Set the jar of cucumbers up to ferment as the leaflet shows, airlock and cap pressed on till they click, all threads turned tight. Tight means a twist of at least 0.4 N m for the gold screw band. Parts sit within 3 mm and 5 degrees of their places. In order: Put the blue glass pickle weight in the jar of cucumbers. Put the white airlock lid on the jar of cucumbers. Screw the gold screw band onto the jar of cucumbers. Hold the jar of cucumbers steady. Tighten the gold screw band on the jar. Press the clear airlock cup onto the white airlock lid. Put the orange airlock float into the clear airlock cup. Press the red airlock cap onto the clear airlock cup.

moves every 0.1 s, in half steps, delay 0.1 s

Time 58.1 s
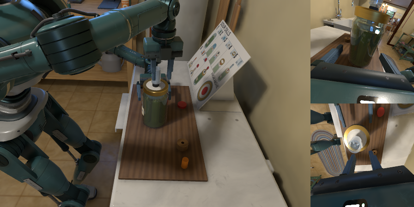C539 R511594402500600500598500518039e469539341 L508629425509517402400501491110e439614518

R536568427 L538514527554504502460
R534566427 L540514525558506501461e562424497
R534566427 L540516525558506501500e563428485
R534566429 L538516523558506501500
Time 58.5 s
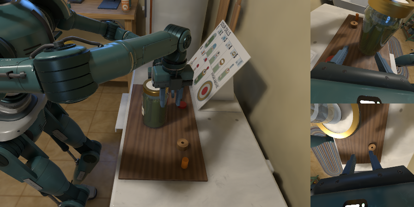C539 R519609386500600500598500518039e469547331 L516632430505553416400503496075e450600520

R536566429 L538514521560506501500
R536566427 L542512519560506501500
R536566429 L545512516558504501500
R531562437 L547512512558504501500
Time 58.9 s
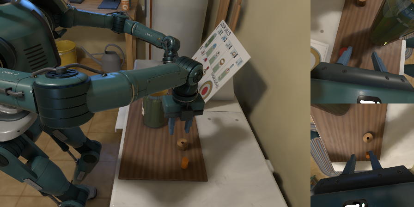C539 R527623370500600500598500517039e468555325 L525635434502584446400503501059e463587511

R526558446498500500500 L549512510558506501500
R517548463 L545512506558506499500
R509536481 L538514503556506499500
R504518494 L528518500538504501500
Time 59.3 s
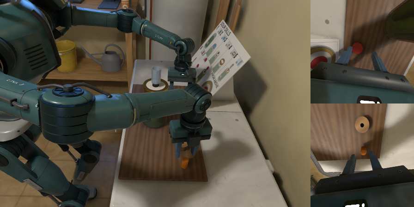C539 R531635360499600500598501517039e468563323 L535638436500599486400501506059e474578492

L516524497520502500500
L506520500
hold
hold
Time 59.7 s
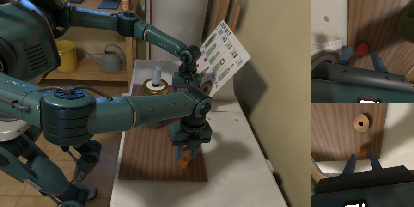C539 R532636360500600500598500517039e468564323 L538642436500600500400500507059e477577478

L500500498
R500502502
R502512502
R502522502
R502524500
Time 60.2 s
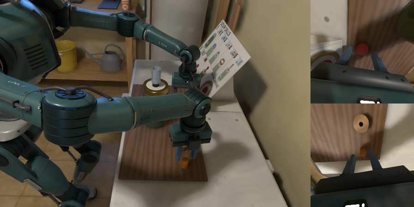C539 R532638360500600500598500517039e468565324 L538642436500600500400500507059e477577478

R502522500
R500514500
R500506500
hold
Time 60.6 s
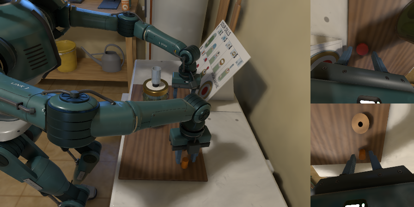C539 R532642360500600500598500517039e469567325 L538642436500600500400500507059e477577478

R500500500500500500461
hold
hold
hold
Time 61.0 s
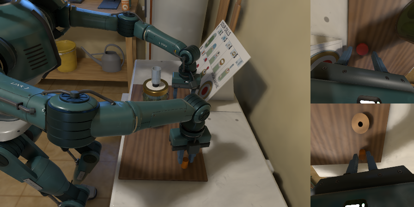C539 R532642360500600500598500517021e469567325 L538642436500600500400500507059e477577478

hold
hold
R500496500
R500482500
R498466504
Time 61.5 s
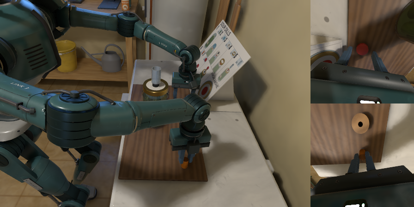C539 R532642360500600500598500517019e469567325 L538642436500600500400500507059e477577478

R491448517
R484436531
R478424546e498450506
R474420554
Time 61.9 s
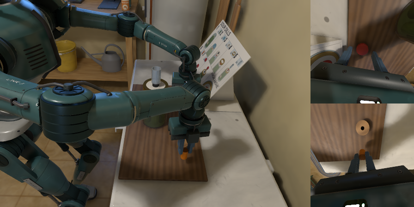C539 R530631364500600500598500517019e468561324 L538642436500600500400500507059e477577478

R473416558
R470418557
R470416557
R472416556
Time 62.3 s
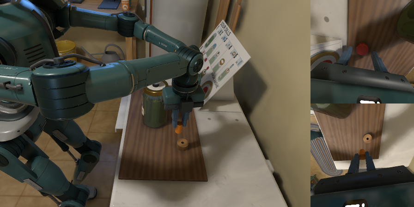C539 R525613375500600500598500518019e468551327 L538642436500600500400500507059e477577478

R473416558502500500500
R471418559
R470418557
R473418558
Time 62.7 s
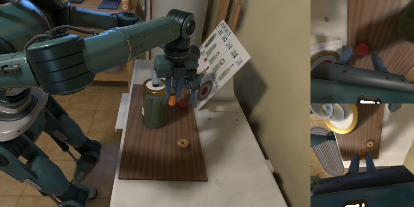C539 R518595388500600500598500518019e468542332 L538642436500600500400500507059e477577478

R469424563
R465432569
R466450571
R467472567
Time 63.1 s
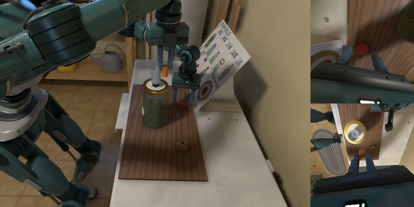C539 R511579401500600500598500518019e467534342 L538642436500600500400500507059e477577478

R476496548
R488514525
R497514508
hold
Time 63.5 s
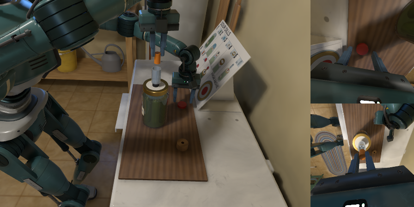C539 R506577412500600500598500518019e467532349 L538642436500600500400500507059e477577478

hold
R498510498
R498520496
R500522498
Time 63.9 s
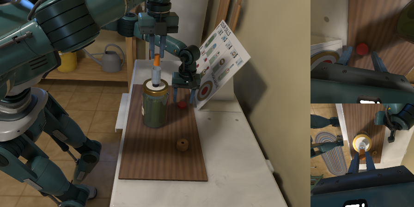C539 R506579412500600500598500518019e467532348 L538642436500600500400500507059e477577478

R500520500
R498520500
R500520500
R500520500
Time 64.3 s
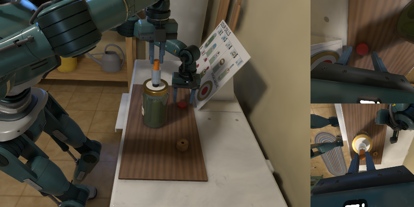C539 R506583412500600500598500518019e468534347 L538642436500600500400500507059e477577478

R500520500
R500518500
R500516500
R500510500
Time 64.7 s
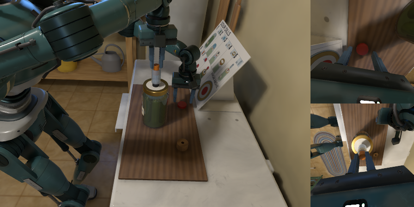C539 R506587412500600500598500518019e469536347 L538642436500600500400500507059e477577478

hold
hold
L500512502
L500526502
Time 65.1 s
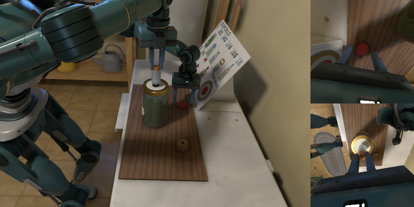C539 R506588412500600500598500518019e469536346 L538642436500600500400500507059e477577478

L498530502
L498526500
L500516500
hold
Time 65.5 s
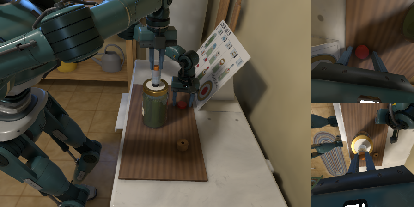C539 R506588412500600500598500518019e469536346 L537648436500600500400500507059e476580478

hold
R500500500500500500510 L500500502500500500460
R500500500500500500509 L500500502500500500460
L500500500500500500460
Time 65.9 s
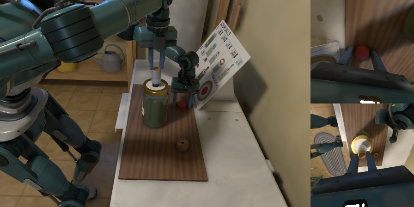C539 R506588412500600500598500518028e469536346 L538648436500600500400500507052e476580477

L500500500500500500460
L500500500500500500461
hold
R500498500 L500496500
R498484494 L500482500
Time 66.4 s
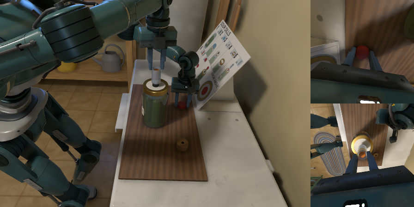C539 R506588412500600500598500518028e469536346 L538648436500600500400500507039e476580477

R497470482500500500540 L500464498
R490472449500500500540 L496444494
R483484417500500500540 L489428491
R478492399500500500540 L485414487
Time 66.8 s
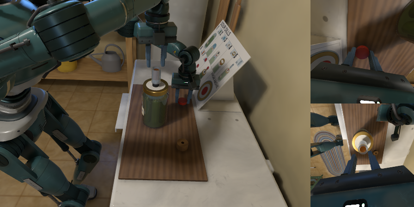C539 R505584407500600500598500518039e467534342 L537641436500600500400500507039e477577479

R478494397500500500540 L483404485
R478494399500500500540e459498411 L483400483
R478494397498500502540 L481400484
R478494399498500502535 L481400486
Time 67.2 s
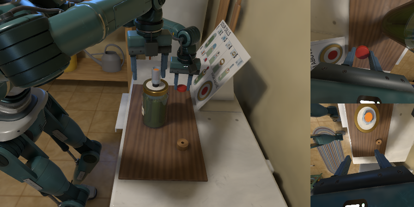C539 R500582385501600500598499518075e459534321 L534621433500600500400500507039e477567482

R480494405 L483400485
R484496425 L483400483
R488496447 L478402480
R494498472 L470406474
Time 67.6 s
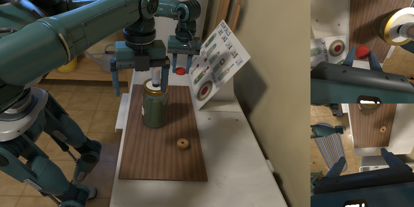C539 R496581366500600500598500518110e450536307 L530599429500600500400500507039e476556481

L459416465
L444436452e491452485
L435456443e489452487
L435476445
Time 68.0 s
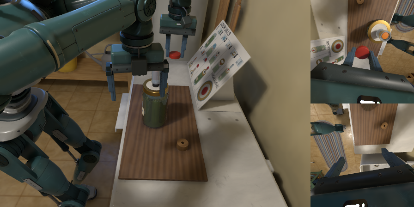C539 R495581362500600500598500518110e448537304 L520581422500600500400500507039e475546478

L444494452
L461508467
L478514482
L491512493
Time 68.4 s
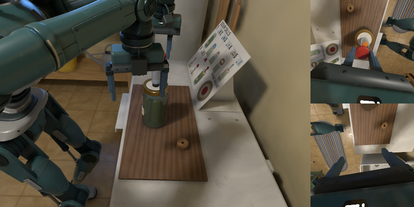C539 R495581362500600500598500518110e448537304 L509579412500600500400500507039e474542476

L498506498
hold
hold
L498516500
